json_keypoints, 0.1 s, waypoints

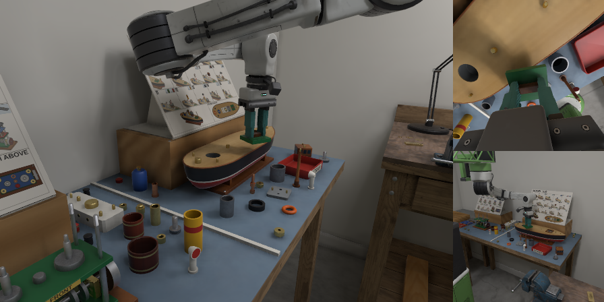R 567 -245 158, 0 0 -100, -64 -77 0, 31. Base. Camera 397 559 376, 29 -90 -32, -95 -31 3
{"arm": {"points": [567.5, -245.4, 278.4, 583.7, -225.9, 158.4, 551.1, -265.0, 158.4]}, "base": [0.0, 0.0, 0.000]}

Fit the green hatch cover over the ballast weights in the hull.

{"arm": {"points": [570.8, -260.5, 278.5, 584.8, -243.6, 158.5, 556.7, -277.5, 158.5]}, "base": [-0.1, 0.7, 0.000]}
